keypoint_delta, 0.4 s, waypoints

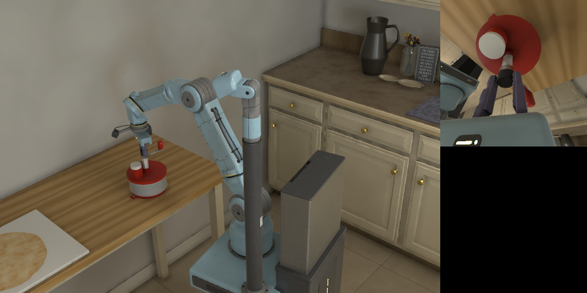R -351 1044 1796, 0 100 0, -42 0 91, 27. Base. Camera 1222, -2 50 86, 100 5 0

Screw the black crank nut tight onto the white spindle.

R512500501471500524526500477 B500500500
